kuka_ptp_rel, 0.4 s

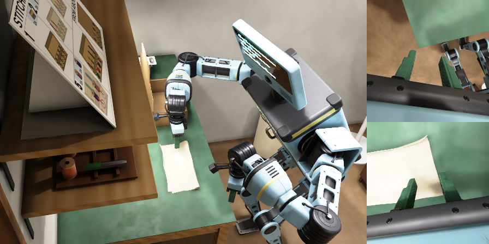R joints 117 40 -83 108 88 -91 76, 497 -160 34, 0 7 -100, -16 -99 -7, 45. L joints 133 55 -83 125 104 -98 38, 414 227 131, 0 -1 -100, -56 -83 1, 45. Torso joints 310. Base. Camera 904 947 1255, -27 -68 -68, -94 32 5

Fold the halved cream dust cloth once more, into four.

R: PTP_REL {A1 -0.38, A2 0.06, A3 -0.10, A4 0.16, A5 -0.46, A6 0.29, A7 0.25}
L: PTP_REL {A1 0.35, A2 1.31, A3 0.34, A4 1.15, A5 0.25, A6 -0.35, A7 1.64}
